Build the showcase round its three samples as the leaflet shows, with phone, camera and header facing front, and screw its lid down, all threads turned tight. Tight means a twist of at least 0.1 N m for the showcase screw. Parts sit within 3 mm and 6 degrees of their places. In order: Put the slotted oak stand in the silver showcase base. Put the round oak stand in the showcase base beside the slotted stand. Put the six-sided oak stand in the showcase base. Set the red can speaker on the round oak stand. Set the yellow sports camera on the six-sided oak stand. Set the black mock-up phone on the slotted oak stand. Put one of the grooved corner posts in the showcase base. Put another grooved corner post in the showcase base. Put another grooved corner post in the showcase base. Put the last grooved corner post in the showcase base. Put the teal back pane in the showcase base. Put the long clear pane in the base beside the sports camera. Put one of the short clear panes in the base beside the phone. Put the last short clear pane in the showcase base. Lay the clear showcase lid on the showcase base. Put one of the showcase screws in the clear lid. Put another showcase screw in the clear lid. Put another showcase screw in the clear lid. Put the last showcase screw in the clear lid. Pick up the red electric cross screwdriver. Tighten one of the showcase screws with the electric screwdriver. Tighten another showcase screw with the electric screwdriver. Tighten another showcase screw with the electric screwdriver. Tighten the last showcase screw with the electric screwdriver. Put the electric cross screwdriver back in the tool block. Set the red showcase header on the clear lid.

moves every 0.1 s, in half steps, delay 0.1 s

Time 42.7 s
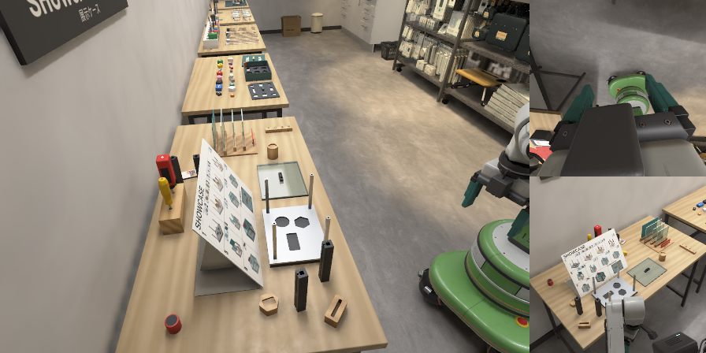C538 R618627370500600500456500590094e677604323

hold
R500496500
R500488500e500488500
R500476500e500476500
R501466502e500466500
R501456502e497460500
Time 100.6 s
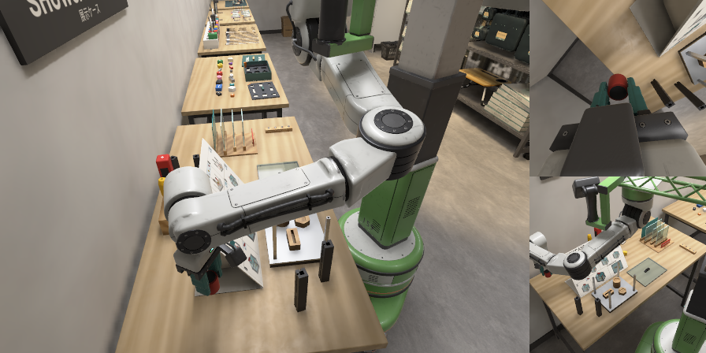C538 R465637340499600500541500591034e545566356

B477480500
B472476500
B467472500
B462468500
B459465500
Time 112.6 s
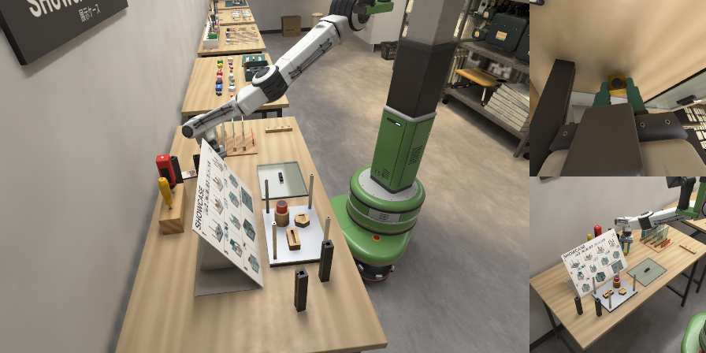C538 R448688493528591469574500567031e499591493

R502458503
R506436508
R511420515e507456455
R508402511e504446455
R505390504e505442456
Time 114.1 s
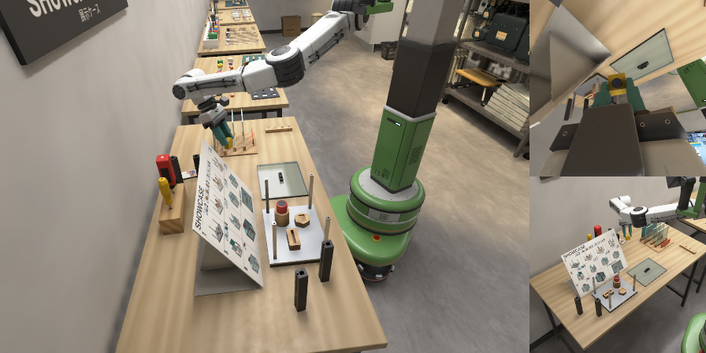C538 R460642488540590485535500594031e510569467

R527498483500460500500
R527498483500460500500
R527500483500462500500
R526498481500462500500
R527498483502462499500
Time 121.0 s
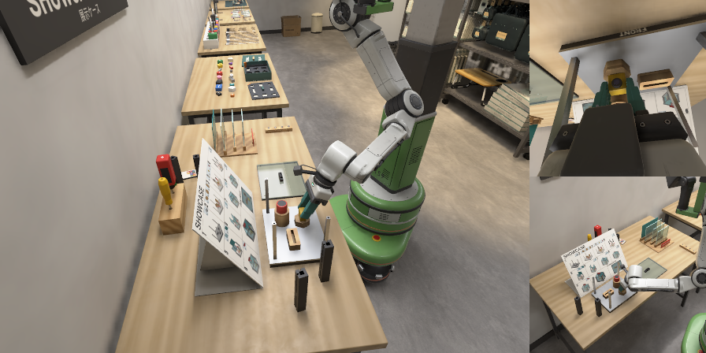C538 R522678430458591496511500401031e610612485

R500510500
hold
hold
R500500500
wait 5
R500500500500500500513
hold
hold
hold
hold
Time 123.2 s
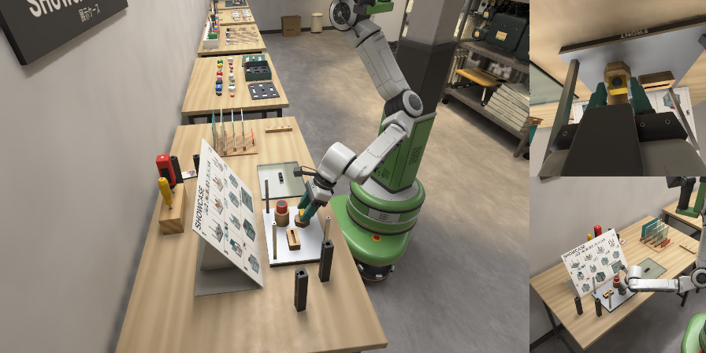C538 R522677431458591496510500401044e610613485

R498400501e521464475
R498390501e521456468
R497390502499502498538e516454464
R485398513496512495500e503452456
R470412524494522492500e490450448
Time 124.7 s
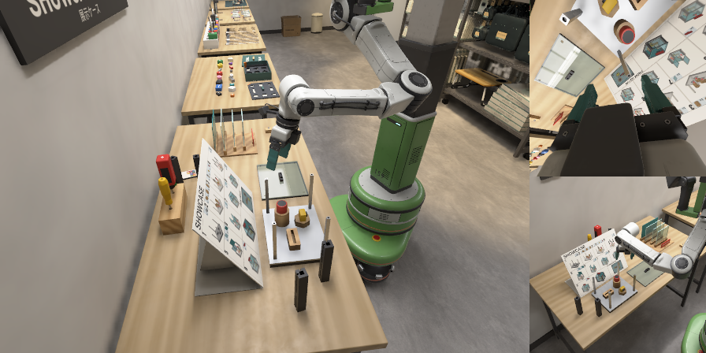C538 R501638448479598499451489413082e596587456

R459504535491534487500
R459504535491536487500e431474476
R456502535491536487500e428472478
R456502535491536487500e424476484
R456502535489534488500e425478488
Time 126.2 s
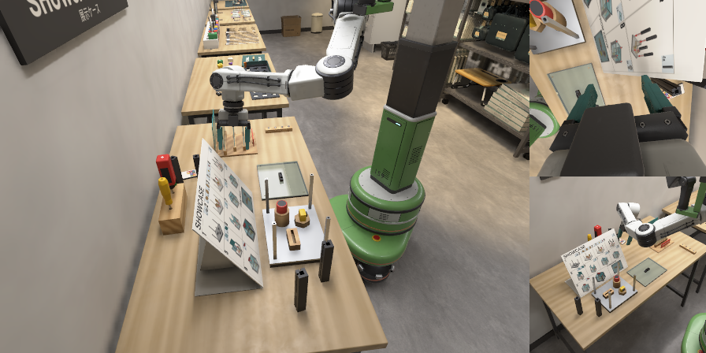C538 R464640476493597475400492498082e541572451

R447500533484536505500
R449500535485536506500
R450502534486534508500
R450500534486534508500e462488515
R449500535486536508500e462484515
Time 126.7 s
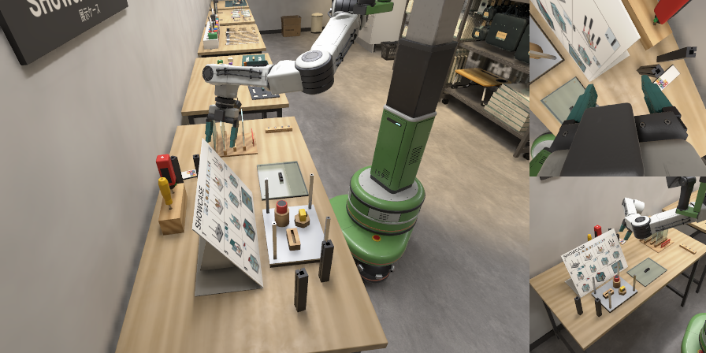C538 R451641485479592466406490531082e528570455

R449500535486536508500e463486517
R450500536487536509500
R450500536487536509500
R450502536486534508500
R450504536486534508500e466494522
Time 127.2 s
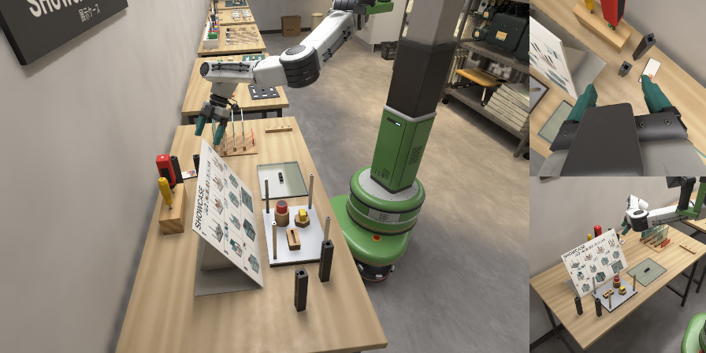C538 R437641494460585465422489562082e519567460

R450508536484536509500e470492520
R450514536485536511500e472502523
R451522538487534509500e473508524
R452536540486534508500e471514528
R453550537486534508500e474526532
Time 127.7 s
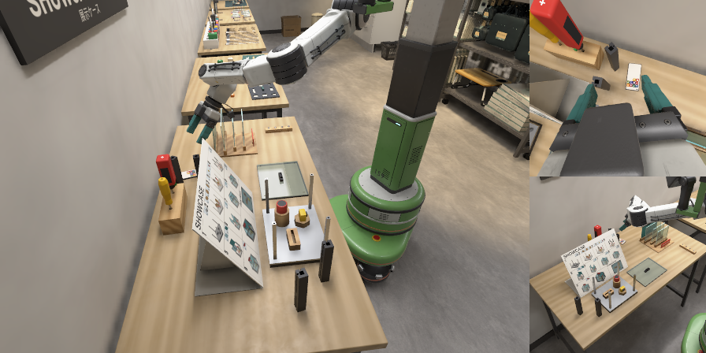C538 R424645504444577470447494584082e510567466

R461574531490528507500e477542536
R470592524492522506500e484554539
R483602515495514504500e491562539
R495600506e497562537
R500578500e501550529
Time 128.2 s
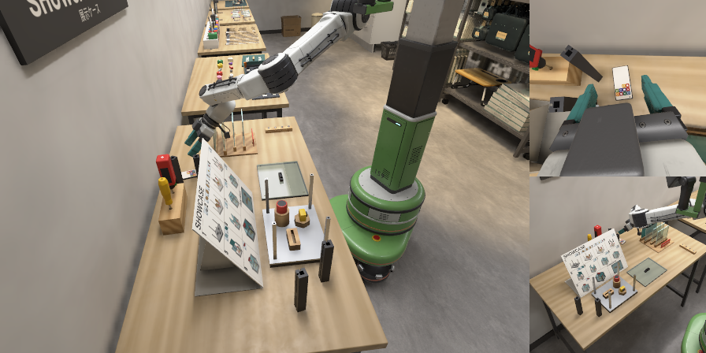C538 R414665511433571477468500595082e505578476

R503552500500500500500e500532520
R502526499
R500512500
R500502500
hold
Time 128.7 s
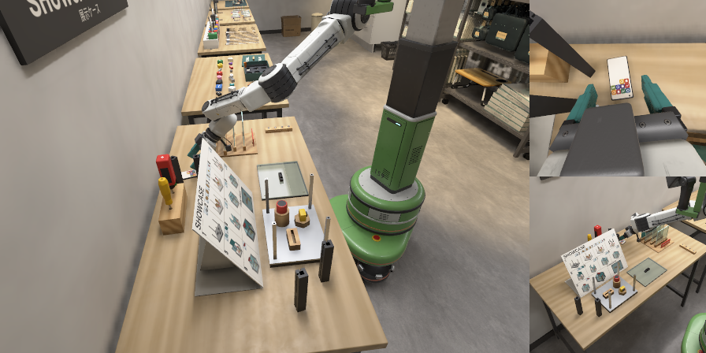C538 R414678511433571478468500595082e505586481

hold
hold
R503516500
R504532502
R505544504
R503542500
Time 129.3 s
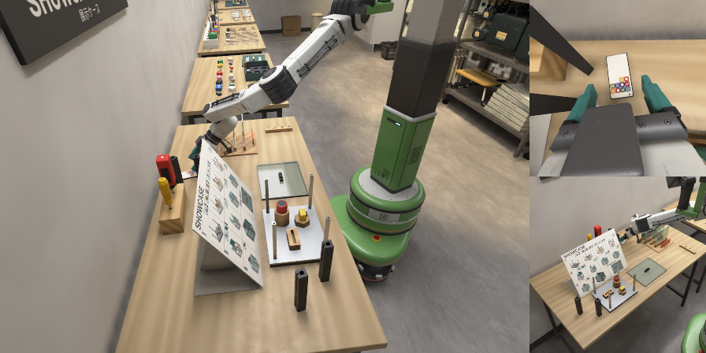C538 R415682512433571478468500595082e505588483

R503538500e500520520
R501530502e497514517
R501518502e500508510
Re501504502
hold
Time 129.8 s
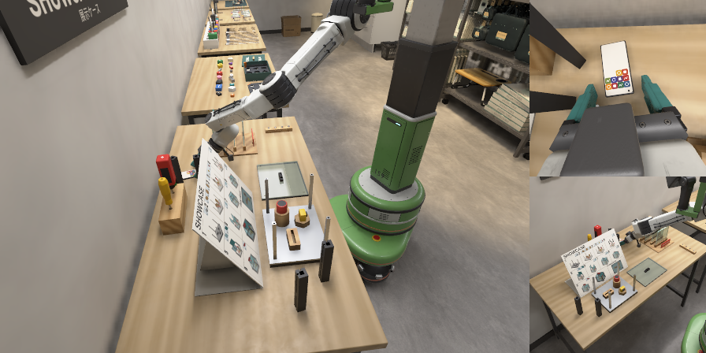C538 R415691512433571478468500595082e505594487

R500498500500502500460
R500498500498502501460
R500498500498500501460
hold
R500500500502500499460
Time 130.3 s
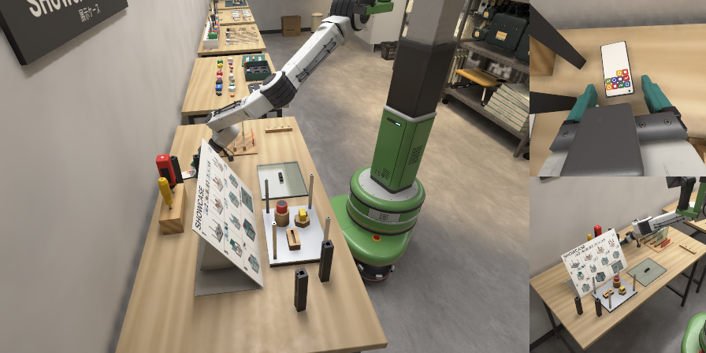C538 R415690512433571477469500595079e505594487

R501500502502500499460
R500498500500500500460
R500498500500500500460
R500500500500500500490
R500500500500500500490
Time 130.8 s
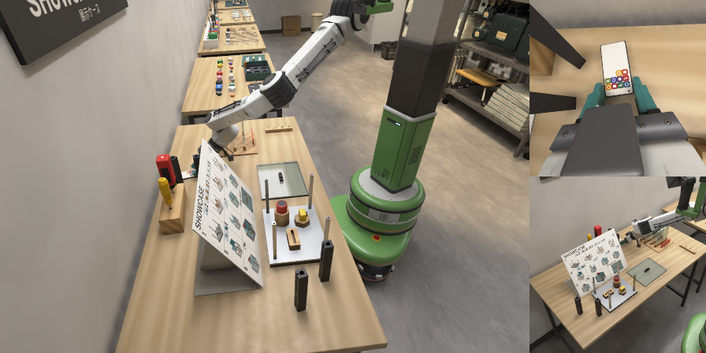C538 R415690512433571478469500595053e505594487

R500498500500500503490
hold
R500500500500500500500
R501500502
hold
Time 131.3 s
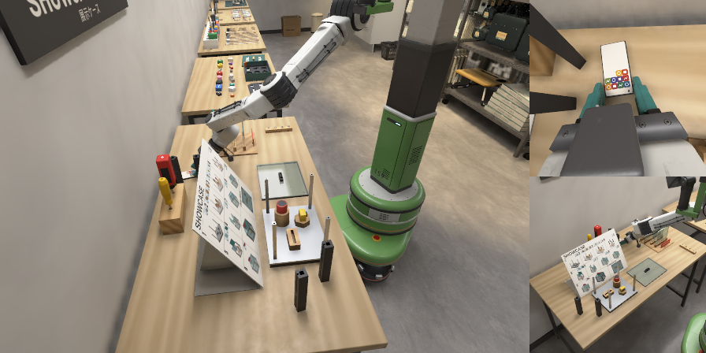C538 R415690512433571478469500595053e506594487

hold
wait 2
Re513514498
Re523526498
R500490500e524520492
R500466500
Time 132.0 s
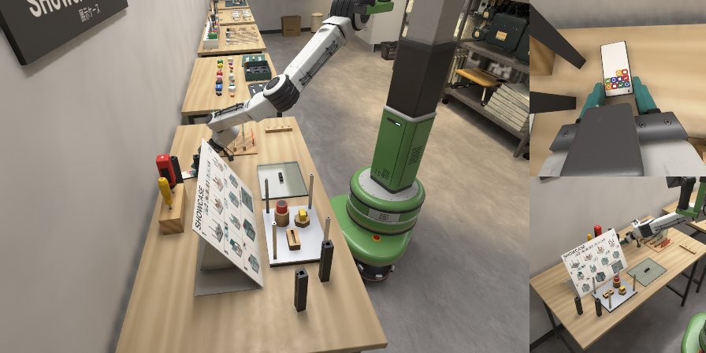C538 R415690512433571478468500595053e508596487

R500438500
R499410498e501454457
R500394500e499442454
R502386499e500438456
R500384500e499438461
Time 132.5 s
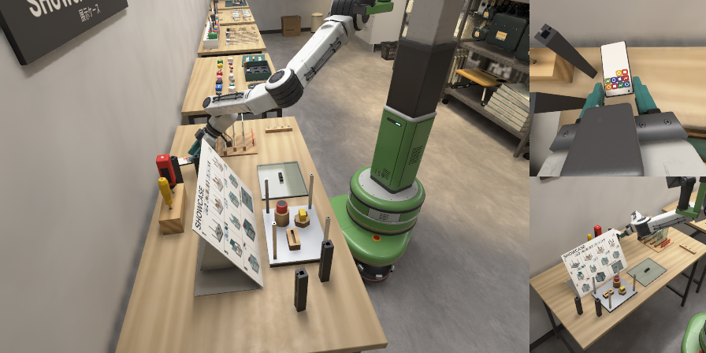C538 R415670512433571478469500595053e510589478

R500384500e498438467
R500384500e498434470
R500384500e497430472
R500384500e498432477
R499384498e499434481
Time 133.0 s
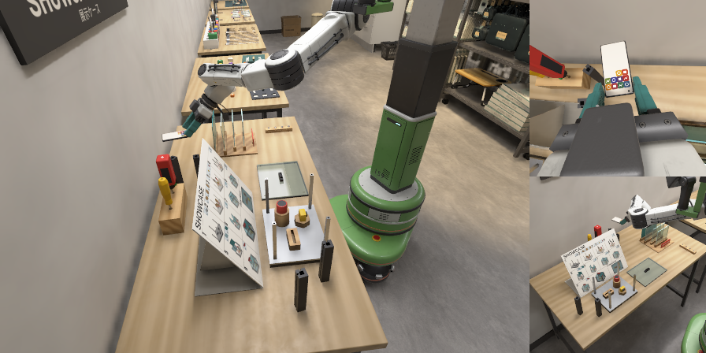C538 R415639512433571478469500595053e510572469

R500386500e500432483
R500386500e501430484
R503386498502498499500e502432489
R512388489503492498500e509440486
R521402478508484497500e515448484
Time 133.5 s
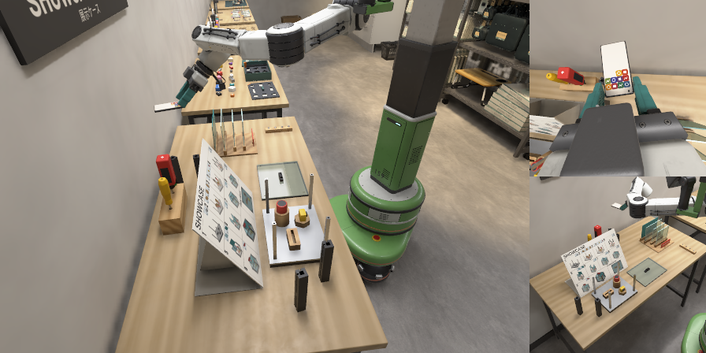C538 R416608511434571478467499595053e510553464

R533428467513476493500e520460483
R542456459517470490500e523478481
R546478454517466490500e526492481
R547496456517466490500e526502478
R545508457517466490500e526510481
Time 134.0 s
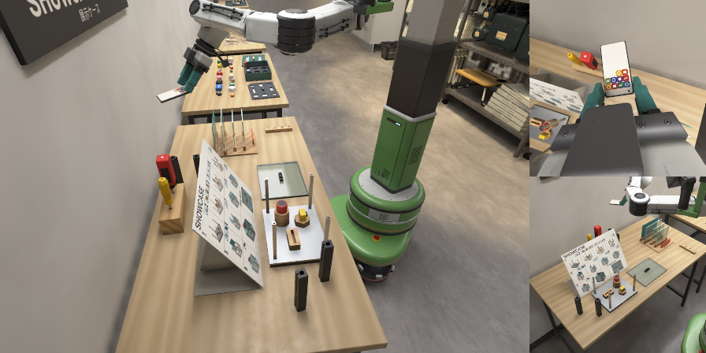C538 R426595501446579472445491583053e516545459

R547514456517466490500e529512479
R547520456517466490500
R547522456517466490500
R547522459517466490500
R547522459517468490500e536518481
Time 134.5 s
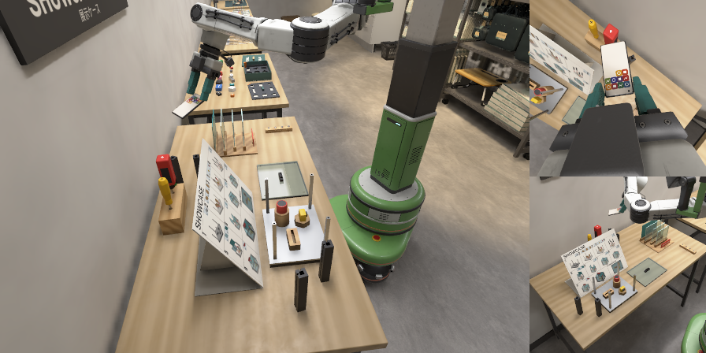C538 R438599490462588472421485559053e524549454

R547522459519468489500e537504483
R548522458519466489500e537502483
R548520460517466490500
R548522460517466490500
R545518460519468491500
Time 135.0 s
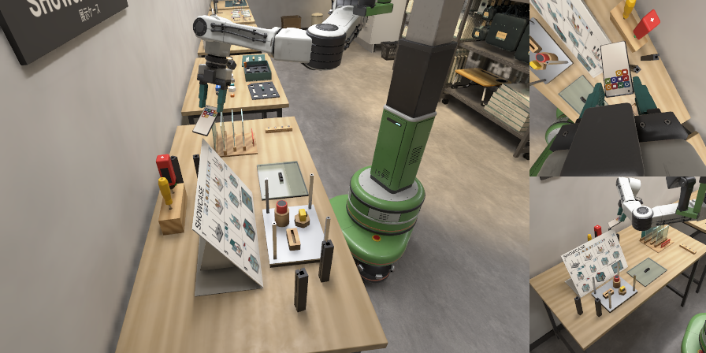C538 R451605479479595478406486530053e533552450

R547522459519466491500
R547522459518466494500e546520489
R548520460516466495500
R547522459518466497500
R547522459519466499500
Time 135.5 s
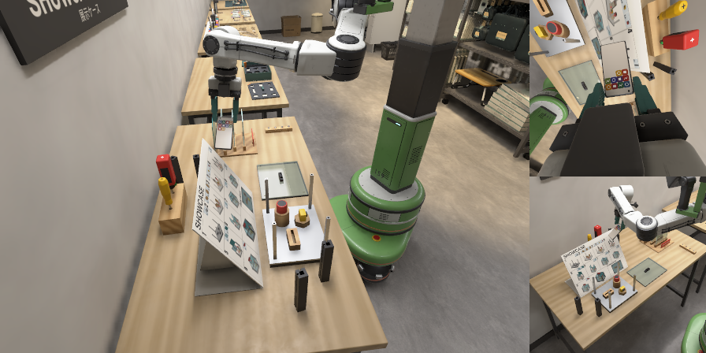C538 R463611468490599490401490497053e546559447

R545520457518466501500
R544520458518466504500
R544520458517466507500e567532501
R544520458516466508500e567530503
R541520458514466509500e567534508
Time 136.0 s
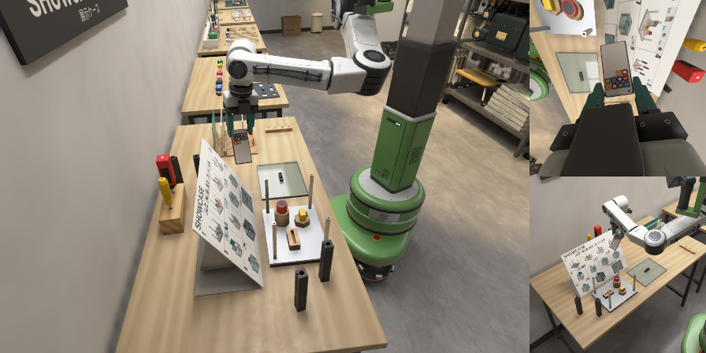C538 R475617456488599504407490464053e562568446

R539520459515466511500e565546515
R538518457515466514500e565554522
R540518456513466515500e565550525
R538518457512466516500e564544527
R538520457512466516500e561542530
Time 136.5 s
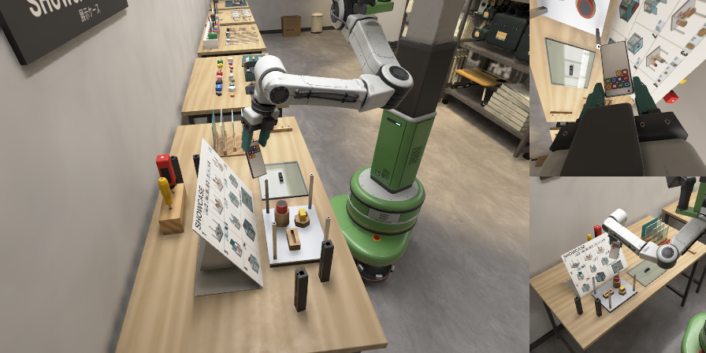C538 R486622445473596511425487436053e580580450

R538518457512466516500e558542532
R538518457512466516500e552540534
R537516456512466516500e549540536
R537516456512468516500e544538537
R538518457512468516500e540538538
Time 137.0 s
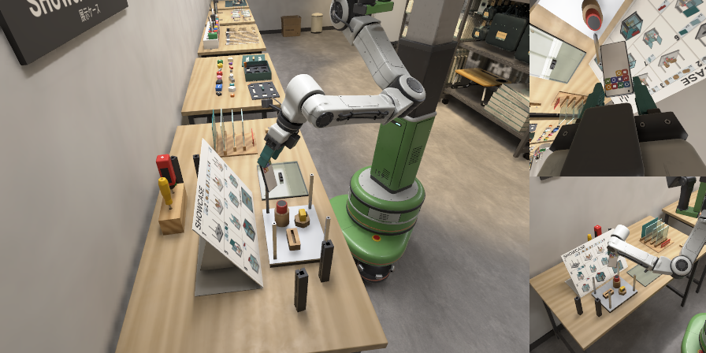C538 R495627433456589511451486414053e594591459

R537518456512466516500e535538541
R539518455512466516500e529536540
R539518455510466517500e527536540
R539522455510466517500e521536539
R537530456512468516500e514536539
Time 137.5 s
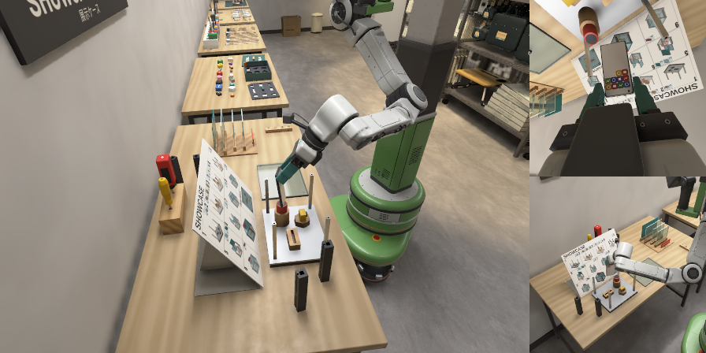C538 R506632421440580503481490402053e603601469

R539544455512468516500e508538541
R537560459512470516500e500542544
R528578467509476513500e491542541
R518582477506482508500e485536533
R509566489e485526521
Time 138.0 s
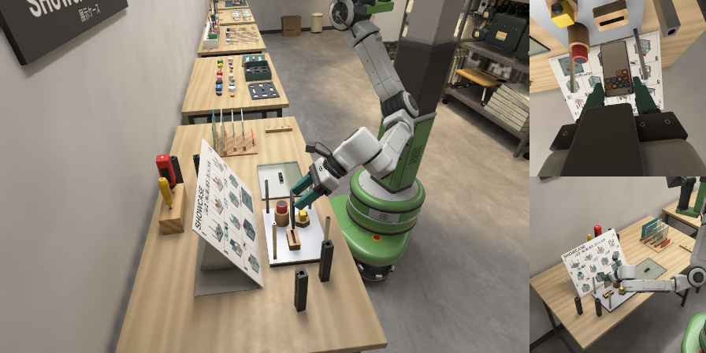C538 R514648411430571495508500400053e604611480

R505542496e491514511
R501522502e495506504
R500508500
R500502500
hold
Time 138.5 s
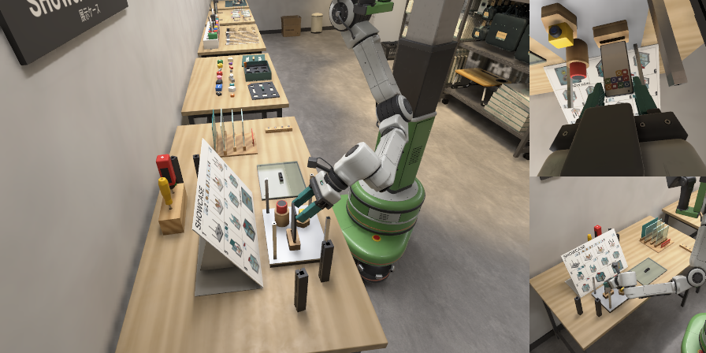C538 R515657410430571493510500401053e602615483

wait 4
R500500500
R500506500501500502500
R500510500
R500510500
R500510500
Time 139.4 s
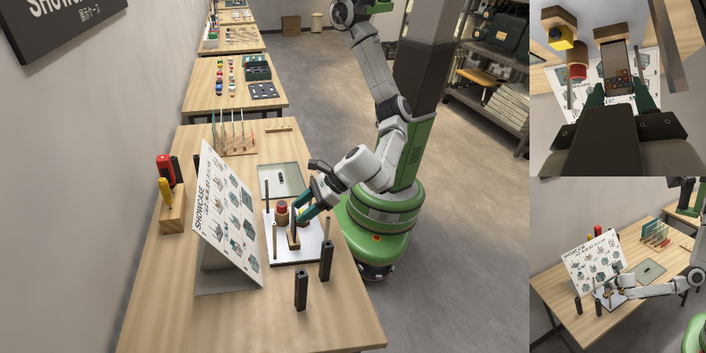C538 R515658410429570494510501401053e601616483

R500510500
R500510500
R500510500
R498510501
R498510501
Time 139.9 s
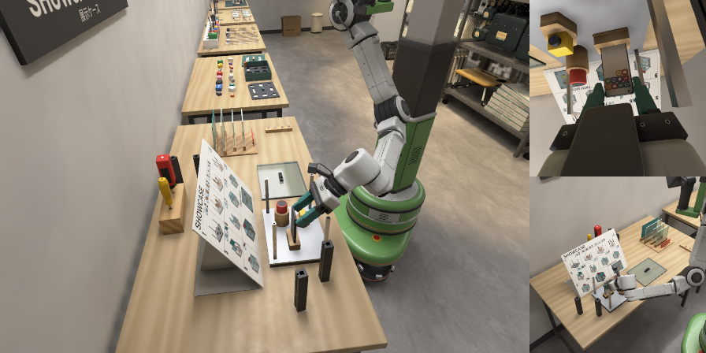C538 R515661409429570493510501401053e600616484

R501510502
R503510500
R502508499
hold
hold
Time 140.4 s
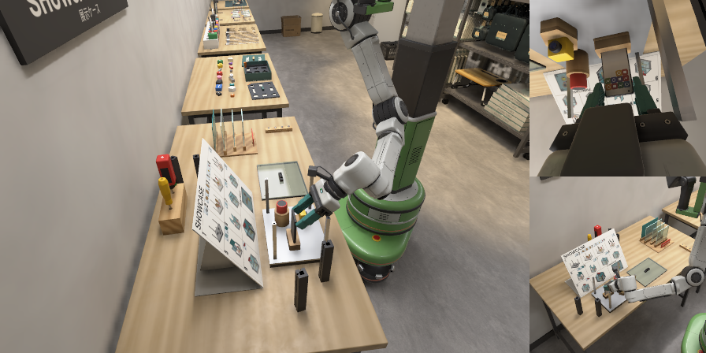C538 R515663409429570494510501401053e599617484

R500500500
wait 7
R500500500500500500513
hold
hold
hold
hold
hold
hold
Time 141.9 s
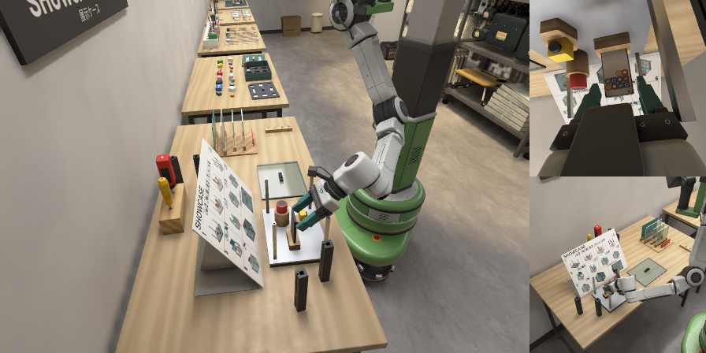C538 R515663409429570494510501401066e599617484

hold
R500494500
R500476500
R498454501
R500434503500504497500
R496426508501510494486
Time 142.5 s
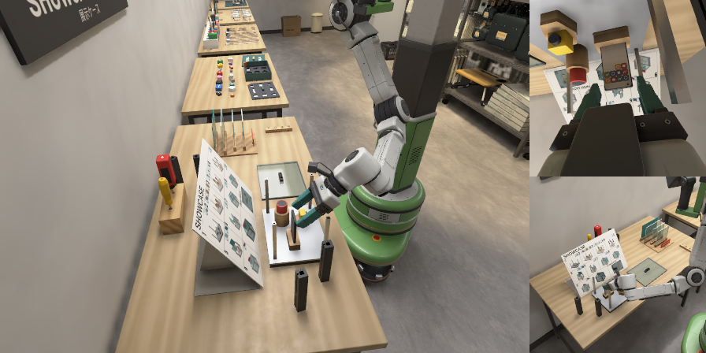C538 R515658409429570493510501401066e600616483

R479440522499514491500e512468469
R458460538496518491500
R438470555495522489500
R427470566493526487500
R421470572492526486500e473474460
